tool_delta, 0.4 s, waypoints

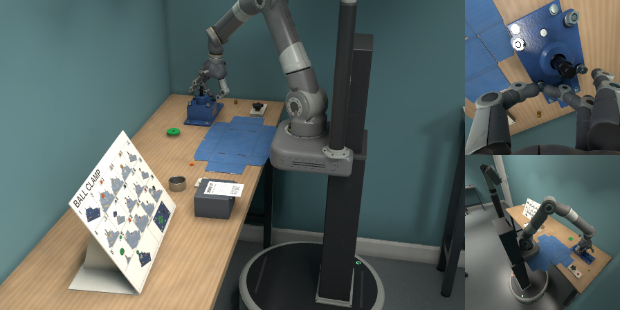R -94 865 2256, -9 99 7, -78 -11 62, 6, tips 0 -17 158, 30 100 174, 0 12 159, -30 100 174. Base. Camera 953, 0 45 89, 100 1 0

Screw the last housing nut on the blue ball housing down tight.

R500500501500495539494t500520487i500495502m500473480r500498501 B500500500
